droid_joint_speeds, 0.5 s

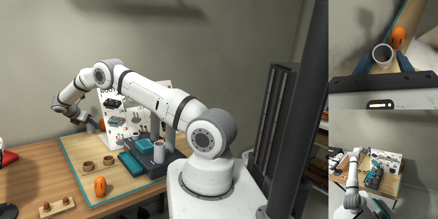R joints 37 69 55 -54 62 -67, 547 -571 68, -36 -62 -70, -86 50 0, 60. Torso joints 528. Base. Camera 228 565 574, -6 -94 -35, -100 5 3

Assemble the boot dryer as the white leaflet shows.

[0.03, 0.06, -0.04, -0.02, -0.03, 0.01, 0.46, 0.000, 0.000, 0.000, 0.000]
